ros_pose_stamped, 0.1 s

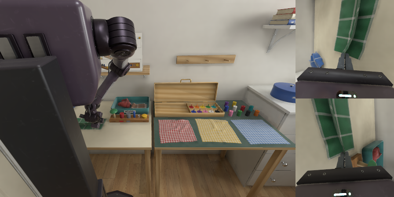R 441 -23 844, 68 -7 -73, 69 -28 67, 2. L 508 223 843, 62 -28 -73, -74 10 -67, 2. Base. Camera -431 -201 1482, 86 -19 -48, -22 -97 -2
right_pose: {position: {x: 0.4411, y: -0.0234, z: 0.8441}, orientation: {x: 0.752, y: 0.548, z: 0.271, w: 0.247}}
right_gripper: {position: 0.0018}
left_pose: {position: {x: 0.5078, y: 0.2228, z: 0.8427}, orientation: {x: -0.584, y: 0.724, z: -0.326, w: 0.167}}
left_gripper: {position: 0.0018}
base: {forward: 0.0000, left: 0.0000, turn_left: 0.000}

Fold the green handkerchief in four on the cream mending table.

right_pose: {position: {x: 0.4610, y: -0.0282, z: 0.8758}, orientation: {x: 0.769, y: 0.559, z: 0.235, w: 0.204}}
right_gripper: {position: 0.0000}
left_pose: {position: {x: 0.5305, y: 0.2178, z: 0.8751}, orientation: {x: -0.589, y: 0.746, z: -0.285, w: 0.129}}
left_gripper: {position: 0.0003}
base: {forward: 0.0001, left: 0.0001, turn_left: 0.000}
